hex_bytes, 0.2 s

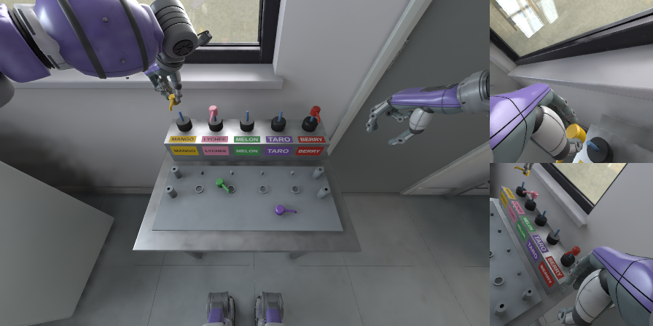R 333 297 294, 0 100 0, -50 0 87, 38, tips 15 20 124, 24 73 126, 6 73 125, -10 41 66. L -216 309 463, -4 100 2, 82 5 -57, 19, tips 15 -30 124, 23 -64 125, 6 -64 125, -10 -42 56. Base. Head 0 55. Camera 547, 0 82 57, 100 0 0

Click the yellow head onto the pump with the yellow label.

7E27E58037FF7F481299F80080080080080080080080080080080080081C7F27F9800800800F2C800800800800800800800800800800800800800800800800800
